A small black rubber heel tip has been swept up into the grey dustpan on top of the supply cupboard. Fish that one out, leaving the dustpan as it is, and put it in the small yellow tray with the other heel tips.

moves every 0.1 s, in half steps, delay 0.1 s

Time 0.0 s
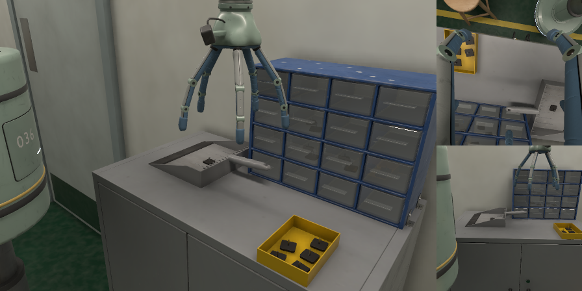C523 R503554411500600500492500600182t500400692i595469692m559581692r441581692l405469692e463442408

hold
R497502506t500506500i494502500m497495500r503495500l506502500
R495504515t500512500i489504500m493491500r507491500l511504500
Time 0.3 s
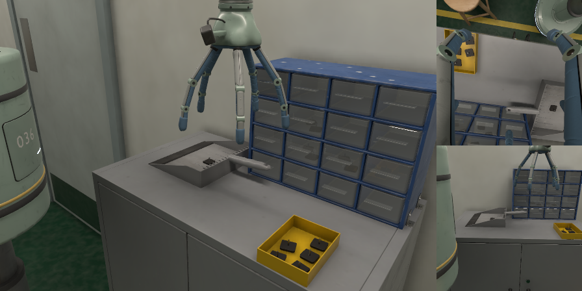C523 R503554411500600500492500600182t500400692i595469692m559581692r441581692l405469692e463442408

R489508529t500511500i489503500m493491500r507491500l511503500
R482512545t500508500i490503500m494491500r506491500l510503500
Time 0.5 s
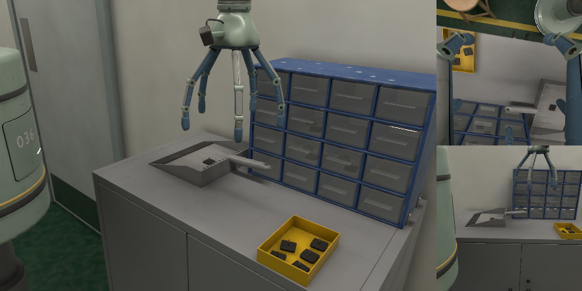C523 R503554413500600500492500600168t500410692i586472692m553573692r447573692l414472692e463442409

R477516561t500505500i490503500m494491500r506491500l510503500
R477520573t500505500i490503500m494491500r506491500l510503500
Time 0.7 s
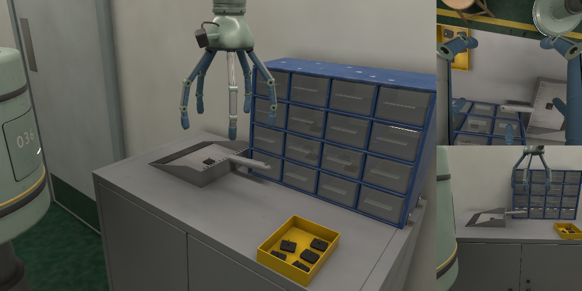C523 R501556417500600500492500600160t500413692i581474692m550569692r450569692l419474692e463442412

R477526580t500506500i490503500m494491500r506491500l510503500
R472528580t500508500i490503500m494491500r506491500l510503500
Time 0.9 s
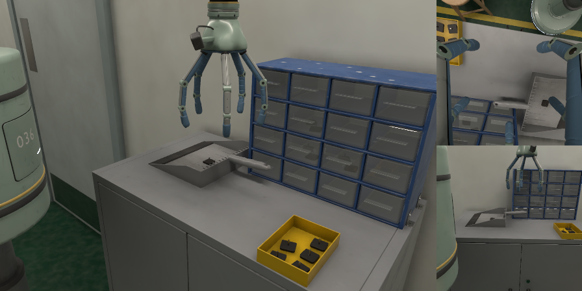C523 R498558427500600500492500600145t500418692i573476692m545562692r455562692l427476692e462442418

R473528582t500508500i490503500m494491500r506491500l511503500
R480530583t500509500i489503500m493491500r507491500l511503500
